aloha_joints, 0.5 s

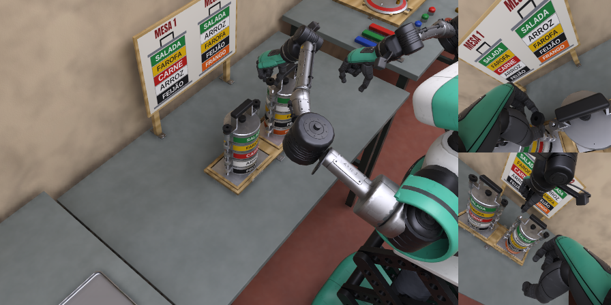R joints 110 55 -65 133 81 -102 74, 399 -129 330, 0 0 -100, 100 -1 0, 26, tips 15 18 124, 15 75 125, 7 43 74, -10 40 66, -21 39 60. L joints 116 7 -94 68 71 -83 73, 624 -37 278, 0 0 -100, -98 -20 0, 12, tips 15 -27 124, 15 -63 125, 6 -44 65, -10 -42 57, -22 -41 52. Torso joints 218. Base. Camera 36 869 1201, 41 -50 -76, -77 -64 0
[2.022, 0.123, -1.636, 1.183, 1.242, -1.456, 1.269, 0.12, 0.015, -0.027, 0.124, 0.015, -0.063, 0.125, 0.006, -0.044, 0.065, -0.010, -0.042, 0.057, -0.022, -0.041, 0.052, 1.921, 0.953, -1.142, 2.317, 1.413, -1.786, 1.297, 0.27, 0.015, 0.018, 0.124, 0.015, 0.075, 0.125, 0.007, 0.043, 0.074, -0.010, 0.040, 0.066, -0.021, 0.039, 0.060, 0.218, 0.000, 0.000, 0.000]

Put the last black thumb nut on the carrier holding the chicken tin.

[2.007, 0.109, -1.642, 1.192, 1.229, -1.452, 1.295, 0.00, 0.016, -0.037, 0.122, 0.017, -0.053, 0.122, 0.006, -0.045, 0.063, -0.010, -0.042, 0.057, -0.022, -0.042, 0.052, 1.921, 0.954, -1.142, 2.317, 1.413, -1.786, 1.297, 0.27, 0.014, 0.018, 0.124, 0.015, 0.074, 0.125, 0.007, 0.043, 0.074, -0.010, 0.041, 0.066, -0.021, 0.039, 0.060, 0.218, 0.000, 0.000, 0.000]
